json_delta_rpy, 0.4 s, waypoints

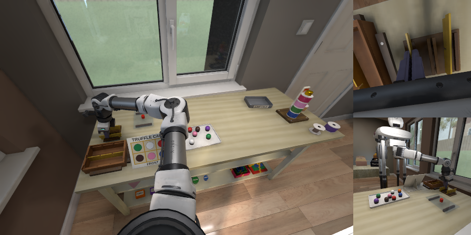R 813 221 797, 1 22 -98, 100 -5 0, 3. Base. Camera 250 -22 1371, 71 -19 -68, -26 -97 0

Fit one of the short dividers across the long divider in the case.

{"arm": {"position": {"x": 0.1, "y": 0.0, "z": 7.0}, "grip": 0.00}, "base": {"forward": -0.2, "left": 0.1, "turn_left": 0.0}}
